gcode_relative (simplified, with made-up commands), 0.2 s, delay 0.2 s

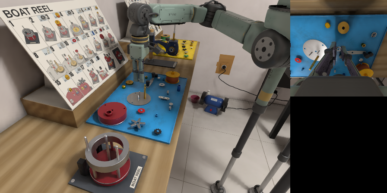R 647 -144 55, 0 0 -100, -27 -96 0, 13. Camera 586 512 387, 5 -84 -55, -100 -6 1

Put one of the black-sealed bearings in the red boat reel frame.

G91 G1 X2.7 Y33.0 Z24.0 A0.0 B0.0 C0.0 S0.4
